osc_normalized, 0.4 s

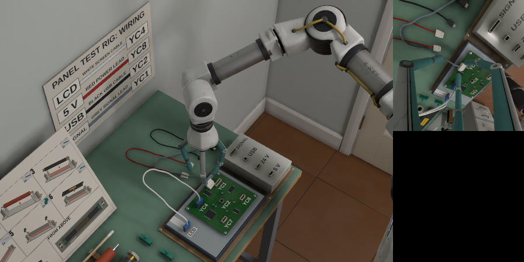R 554 -127 66, -10 5 -99, -99 9 10, 54, tips 0 -51 199, 21 12 199, -21 12 200. Base. Camera 142 731 1437, 29 -56 -78, -89 -46 0

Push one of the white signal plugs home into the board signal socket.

[0.002, 0.025, -0.071, -0.050, 0.006, -0.045, 0.39, 0.000, 0.000, 0.000, 0.000, 0.000, 0.000, 0.000, 0.000, 0.000, 0.000, 0.000, 0.000]
